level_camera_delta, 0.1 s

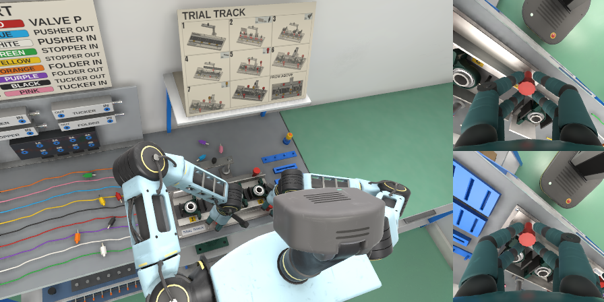R 325 1041 434, -2 100 7, -56 5 -82, 13, tips 19 -15 131, 19 15 131, -19 14 131, -19 -14 131. L 134 1042 371, -2 100 7, -57 4 -82, 12, tips 18 14 131, 19 -14 131, -19 -14 131, -19 14 131. Base. Camera 1107, 13 84 52, 99 -15 0

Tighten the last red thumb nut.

R501501501501420494501t500499500i500501500m500500500r500499500 L500500500502420494502t500500500i500499500m500499500r500501500 B500500500
